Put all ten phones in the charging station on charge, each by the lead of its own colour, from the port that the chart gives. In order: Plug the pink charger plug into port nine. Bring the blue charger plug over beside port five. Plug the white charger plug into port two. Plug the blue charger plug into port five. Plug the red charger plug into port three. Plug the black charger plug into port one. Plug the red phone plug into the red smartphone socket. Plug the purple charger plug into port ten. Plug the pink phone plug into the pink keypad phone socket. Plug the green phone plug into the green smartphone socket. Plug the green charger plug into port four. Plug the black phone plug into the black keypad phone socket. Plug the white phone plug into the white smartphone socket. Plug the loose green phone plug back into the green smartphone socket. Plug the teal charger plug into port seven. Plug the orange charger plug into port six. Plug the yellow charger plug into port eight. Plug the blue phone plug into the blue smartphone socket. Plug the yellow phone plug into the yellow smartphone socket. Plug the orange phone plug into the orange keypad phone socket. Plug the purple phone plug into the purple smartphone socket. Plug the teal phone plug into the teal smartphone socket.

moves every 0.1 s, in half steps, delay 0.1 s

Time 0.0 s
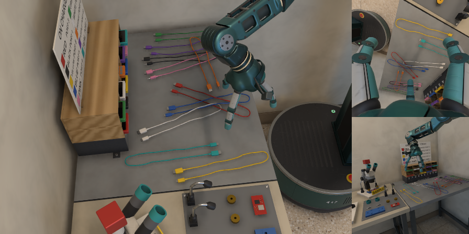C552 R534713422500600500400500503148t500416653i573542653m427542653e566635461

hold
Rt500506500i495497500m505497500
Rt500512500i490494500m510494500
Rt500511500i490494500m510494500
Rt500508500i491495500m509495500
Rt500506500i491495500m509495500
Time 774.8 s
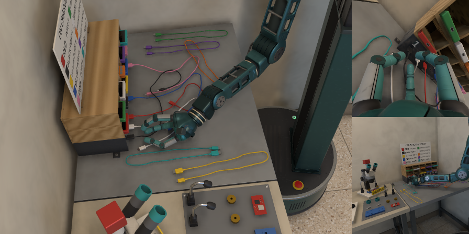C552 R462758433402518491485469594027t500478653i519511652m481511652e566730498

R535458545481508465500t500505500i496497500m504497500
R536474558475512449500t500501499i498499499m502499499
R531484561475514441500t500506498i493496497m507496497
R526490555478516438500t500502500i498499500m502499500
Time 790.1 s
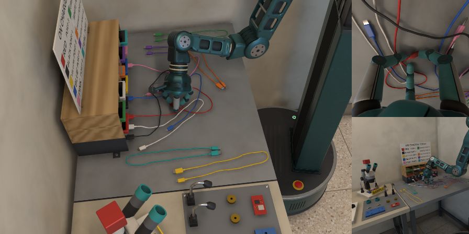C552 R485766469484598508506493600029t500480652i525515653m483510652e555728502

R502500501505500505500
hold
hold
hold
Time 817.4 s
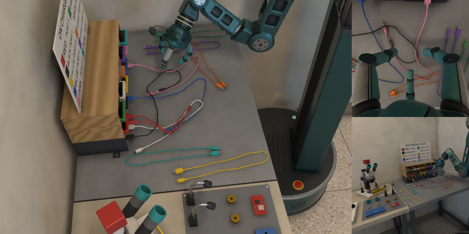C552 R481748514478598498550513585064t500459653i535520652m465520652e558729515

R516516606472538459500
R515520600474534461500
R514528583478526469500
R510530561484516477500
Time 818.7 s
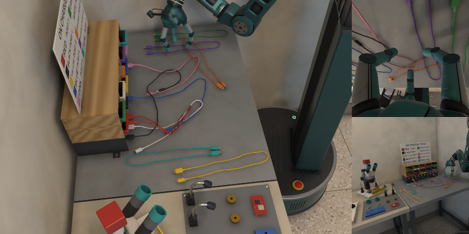C552 R485755535504598480573511568064t500459653i535520652m465520652e548725528

R499514502
R498530501501500498500
R498538501
R498536499
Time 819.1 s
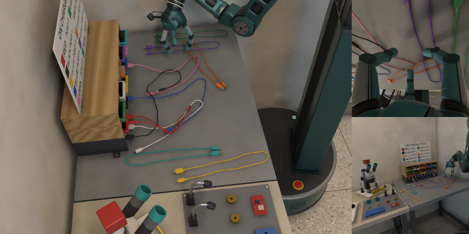C552 R485760535505598480573510568064t500459653i535520652m465520652e549725527

R500530500
R501520498
R503510488
R505504474
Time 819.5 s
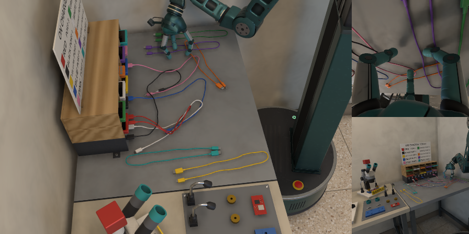C552 R485764534505598480573510568064t500459653i535520652m465520652e550726526

R507500467
R510500465
R509500467i500500501
R507500467
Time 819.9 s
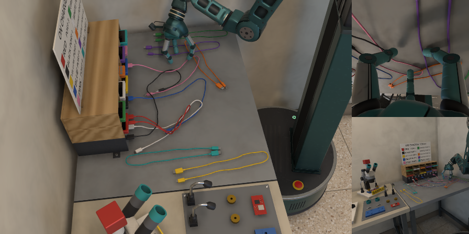C552 R487764527505598480573510568064t500459653i535520652m465520652e554727522

R507500467
R507502467
R509502467
R509502469
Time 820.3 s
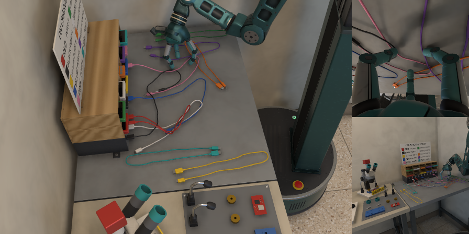C552 R489764520505598481573510568064t500459653i535520653m465520652e556729519

R504500487
R499496504
R496482513
R494468513
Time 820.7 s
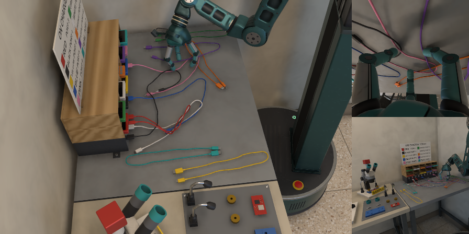C552 R489762520505598480573510568064t500459653i535520653m465520652e556729519

R498456508
R499454502
R500470500
R500490500
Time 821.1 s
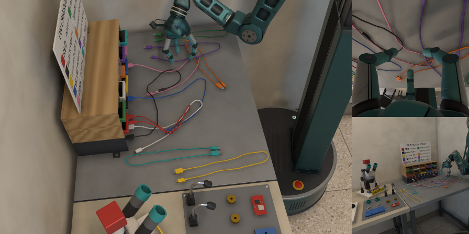C552 R489755521505598480573510568064t500459653i535520653m465520652e553728521

hold
hold
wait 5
R490498522500504500500t500498500i502501500m498501500
R479496544502506501500t500493500i507504500m493504500
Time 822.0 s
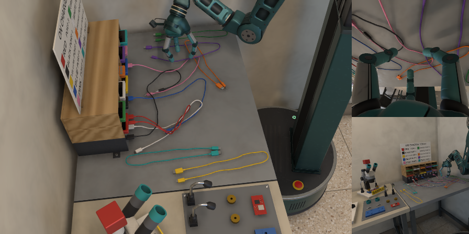C552 R488755521505598480573510568064t500459653i535520653m465520652e553727521

R470496562505510504500t500487500i511507500m489506500
R468500568509514505500t500484500i514508500m486508500
R474510557508512502500t500487500i511507500m489507500
R483518539504508499500t500493500
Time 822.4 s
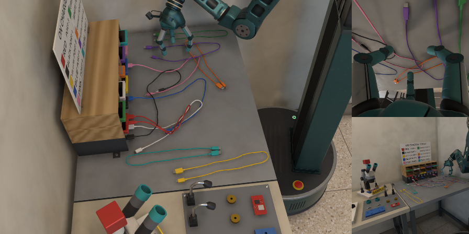C552 R482754534502599484578509562094t500444653i547527653m453527653e548725526

R490514520i503502499
R496506507
hold
hold
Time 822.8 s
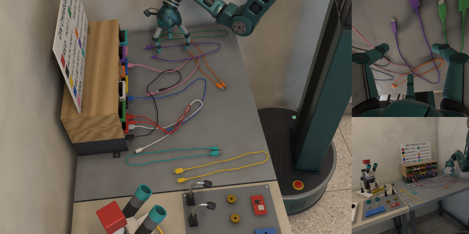C552 R480757538502599485580508560103t500440653i552530652m448530653e547724527

hold
hold
R501520498
R501540496
R501540496
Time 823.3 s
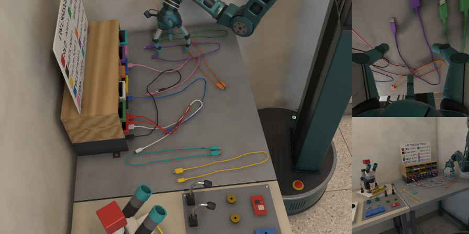C552 R480761538502599485580508560103t500440653i552530652m448530653e548725527

R501526496
R508512488
R514502479
R518502472
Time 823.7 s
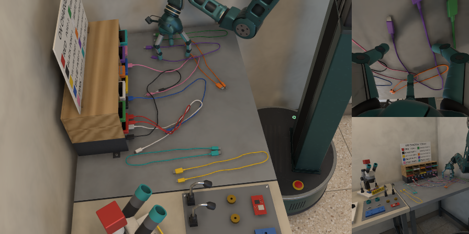C552 R482764535502599485579508560104t500440653i553530652m448530653e551726525

R519502470
R519502470i499500501
R518502472
R518502472
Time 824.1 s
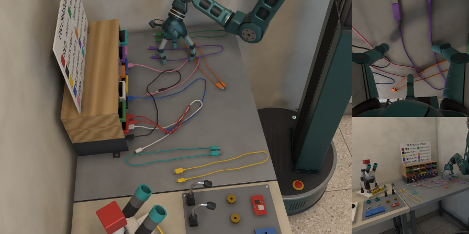C552 R486764529501599485579508560105t500440653i554531652m448530653e555728521

R518502472
R518502472i497498501
R519502470
R519502470i497498500
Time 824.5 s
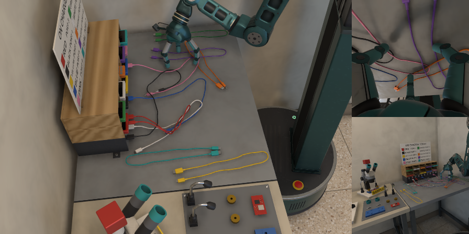C552 R490764523502599486579508560104t500440653i553531653m448530653e560730518

R516502473
R508500488i497498500
R497496503
R492482512i499500500
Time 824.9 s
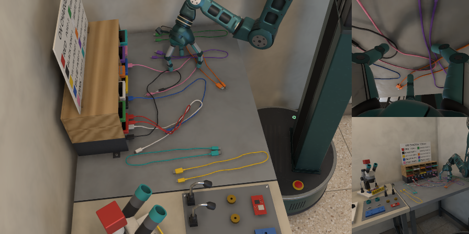C552 R491764521502599485580508560102t500440653i551529653m448530653e562730517

R492468512i501501500
R496456507
R499454502
R500470500
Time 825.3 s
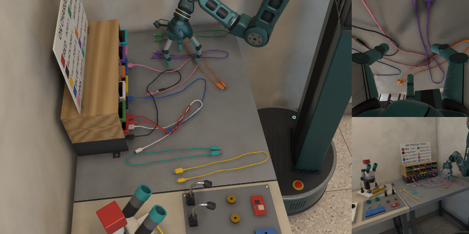C552 R490755522502599485580508560103t500440653i551530653m448530653e558729519

hold
hold
R500500500
hold
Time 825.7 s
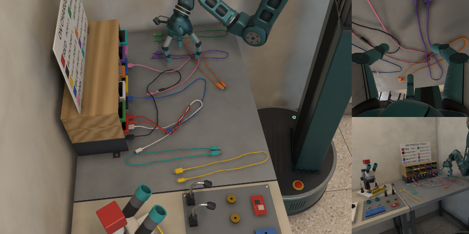C552 R490754522502599485580508560103t500440653i551530653m448530653e557729519

hold
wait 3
Rt500503500i499499500m502499500
Rt500508500i494496500m507496500
Rt500512500i490494500m510494500
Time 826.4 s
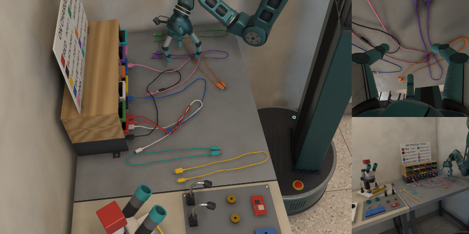C552 R490754522502599485580508560094t500445653i548528653m452528653e557729519

Ri490494500m510494500
Rt500506500i490494500m510494500
Rt500508500i490494500m510494500
Rt500512500i489494500m511494500
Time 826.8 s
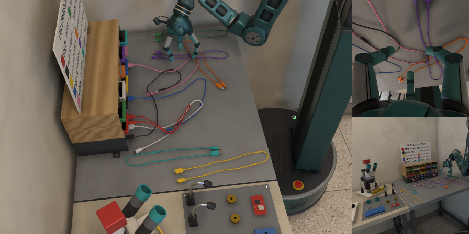C552 R490754522502599485580508560067t500456653i536521653m464521653e557729519

Rt500512500i489494500m511494500
Rt500513500i489494500m511494500
Rt500513500i489494500m511494500
Rt500513500i489493500m511494500
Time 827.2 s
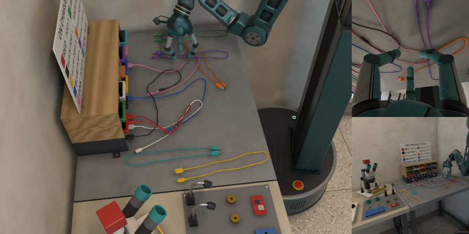C552 R490754522502599485580508560040t500471653i524514653m476514653e557729519

Rt500513500i489493500m511494500
Rt500503498i496498498m504498498
Rt500509497i489494495m511494495
Rt500504500i497498500m503498500
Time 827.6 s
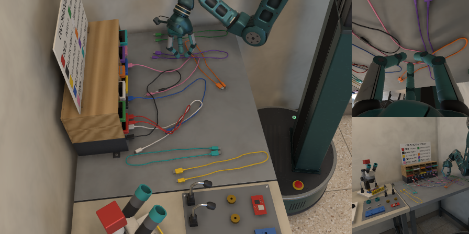C552 R490754522502599485580508560017t500482651i514508651m486508651e557729519

Rt500505499i493496498m506496498
Rt500509495i488493493m512493493
Rt500500501i501500500m499500500
Rt500502500i498499499m502499499
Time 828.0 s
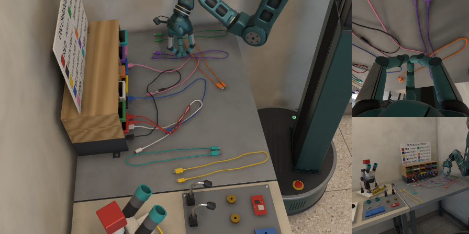C552 R490754522502599485580508560003t500488650i508504649m492505649e557729519

Rt500506498i492495496m508496496
Rt500497502i505503503m496502503
hold
hold
hold
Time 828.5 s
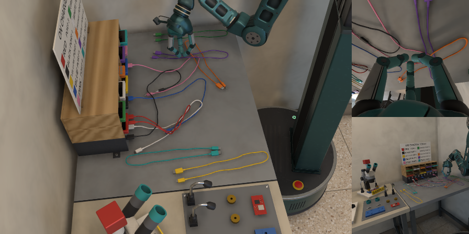C552 R490754522502599485580508560010t500486653i512507652m489507652e557729519

hold
R500502500e507490498
Re509482496
Re512474495
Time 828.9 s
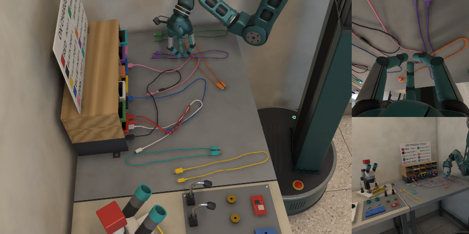C552 R490754522502599485580508560012t500485653i513507652m488507652e558727519

Re514472494
Re514466494
Re514464494
Re514464496
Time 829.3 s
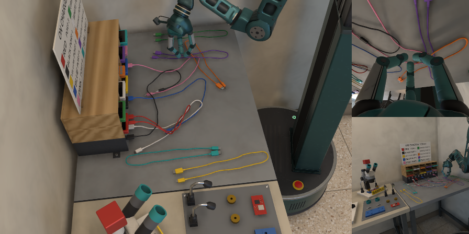C552 R490754522502599485580508560012t500485653i513507652m488507652e560720518

R500500500e512466495
Re509468496
Re507472496
R500498500e507480498
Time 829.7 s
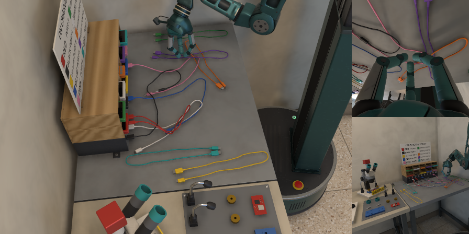C552 R490754522502599485580508560012t500485653i513507652m488507652e562713517

Re504488499
hold
hold
hold
hold
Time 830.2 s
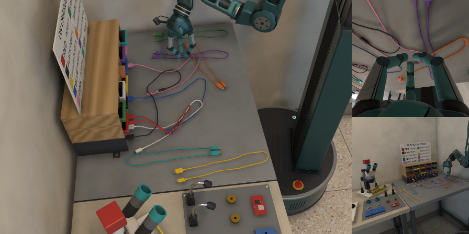C552 R490754522502599485580508560012t500485653i513507652m488507652e563712517

R483500516505492504500
R466500532510478507500
R464500533520462512500
R472500527527448516500
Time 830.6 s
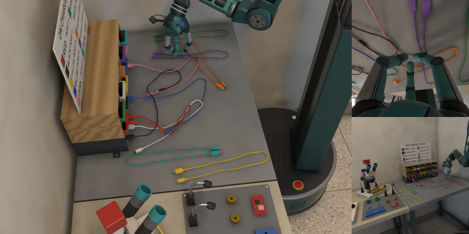C552 R485755527499600492569506572012t500485653i513507652m488507652e557710519

R479500521529440516500
R480500519528438518500
R480500519526436518500
R479500521522436517500
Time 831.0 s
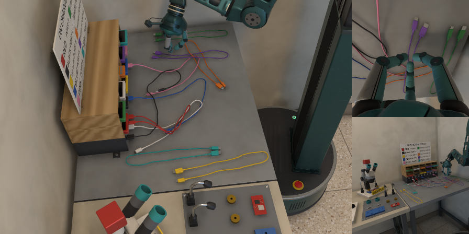C552 R479755533483598511525494597012t500485653i513507652m488507652e554709520

R478502525518436516500
R475506528517436515500
R470512531512446510500
R470518531505460505500
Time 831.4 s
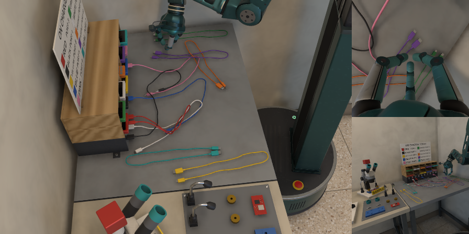C552 R473757539470595510484485598012t500485653i513507652m488507652e549707523

R480512519501478502500
hold
hold
R501498498500500500500
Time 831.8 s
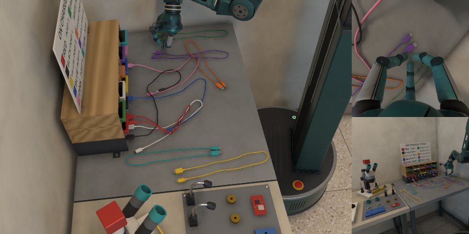C552 R472758541468595508478484596012t500485653i513507652m488507652e546705525

R500500500i505503499
hold
Ri505503499
Ri506504500
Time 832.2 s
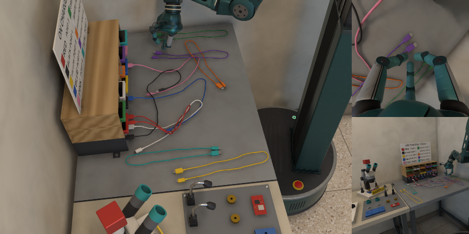C552 R472758541468595508478484596015t500485653i517510651m488507652e546705525

Ri507504501
Ri508504501
Ri506503501
hold
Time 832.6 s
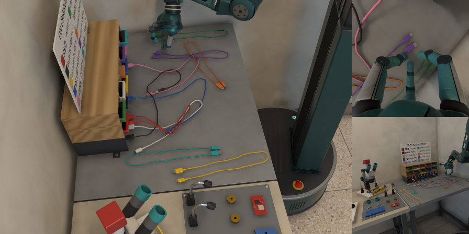C552 R472758541468595508478484596022t500485653i525514652m488507652e546705525

hold
hold
R495508496496500491500
R490518493493500481500
R486524492490500476500
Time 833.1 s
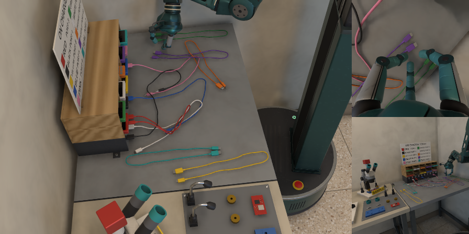C552 R471759540473596506477487597023t500485653i526515652m488507652e541703527

R486524492491500474500
R490522493493498475500
R495520496493498479500
R500514500495500488500
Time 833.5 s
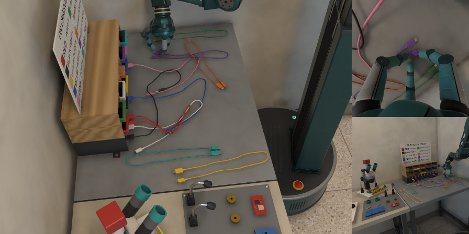C552 R469764538490600500475497597023t500485653i526515652m488507652e529695531

R500510500
R502508501
R502508501i501500500
R502506501501500498500i501501501
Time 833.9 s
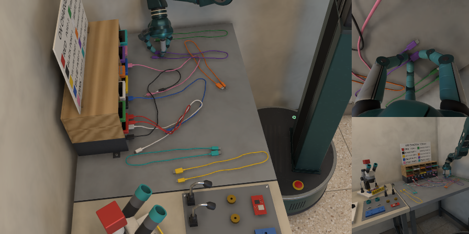C552 R469766538493600499475499597023t500485653i527515652m488507652e528693531

hold
R502506499i501501502
hold
hold
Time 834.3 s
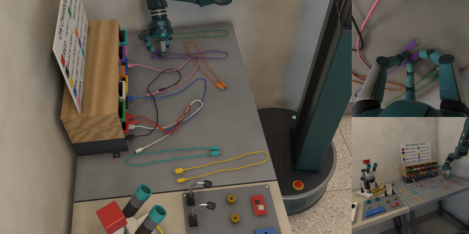C552 R469766539493600499475499597023t500485653i527516652m488507652e528693531

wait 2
Ri500500501
hold
Rt500506499m505497500
Rt500506500i499499500
Rt500505500
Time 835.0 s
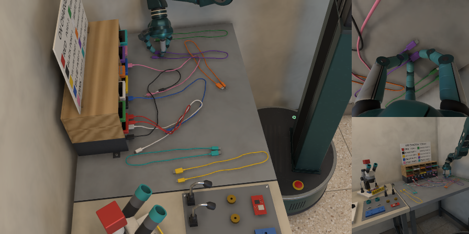C552 R469766539493600499475499597020t500488652i527516653m490506653e528693531

Rt500504499i498499499m505497499
Rt500506499m506497499
Rt500508497i496498498m506496498
Rt500509496i495497499m508495497
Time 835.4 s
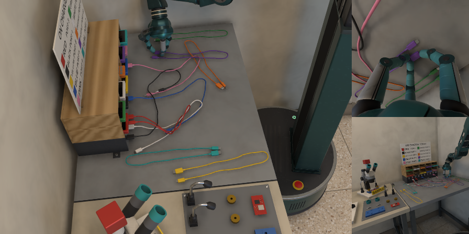C552 R469766539493600499475499597019t500490654i528516652m491505654e528693531

Rt500510495m509495495
Rt500511493i495497501
hold
hold
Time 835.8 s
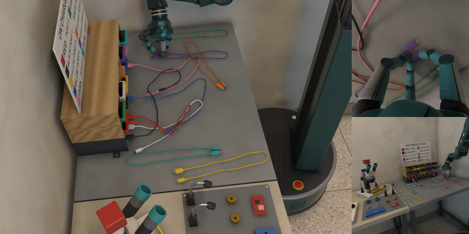C552 R469766539493600499475499597016t500491653i526515652m491505654e528693531

Rt500501500i502501500m503498498
Ri503502500
Rt500502500i504502500m503498497
R502500501500500500500t500504499i505503501m505497497
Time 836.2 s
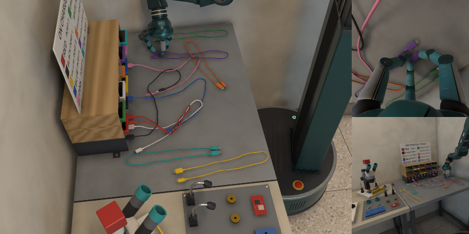C552 R469766539493600499475499597018t500490653i527515652m491505654e528693531

R502490499501500504500t500505498m506496496
R502478499503500513500t500506496i502501501m508495495
R504472499505500520500
R506480500504500514500
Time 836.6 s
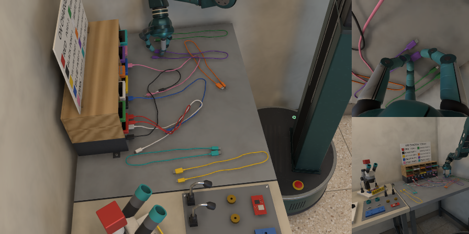C552 R469763538487599501476496597020t500491653i531518653m491505653e534699529

Rt500501500i496498500m502499500
R498498499t500502500m504498500
R498500499500500500500t500503500m505497499
Rt500505498m507496497
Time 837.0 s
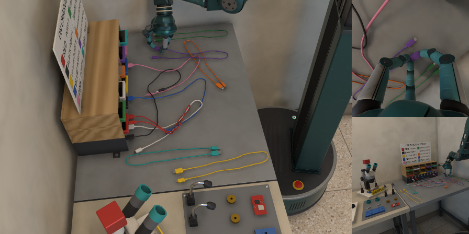C552 R469761538483598502476493597019t500490654i528516653m491505654e536700528

Rt500507497m509495495
Rt500508496
hold
hold
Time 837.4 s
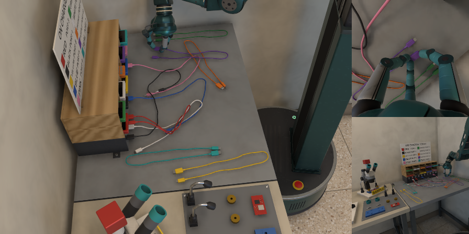C552 R470761538482598502476493597017t500491653i527516653m491505654e536700528

hold
hold
R500500500
hold
Rt500502498i495497501m502499497
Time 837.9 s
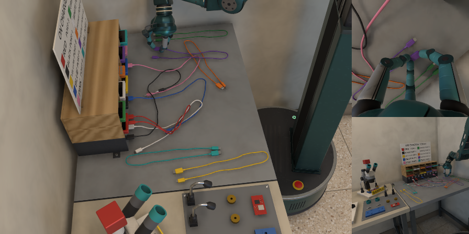C552 R469761538482598502476493597017t500491653i527516653m491505654e536700528

hold
Rt500503497m504498497
Rt500505497i495497501m506496497
Rt500506497i495497501m508496497
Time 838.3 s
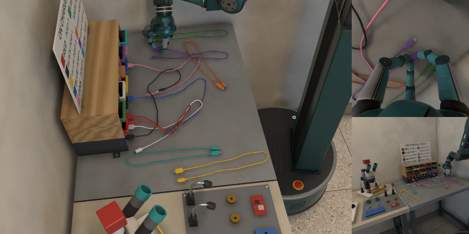C552 R469761538482598502476493597014t500490652i522513654m491505653e536700528

Rt500507498m507496498
Rt500508498i494496500
hold
hold
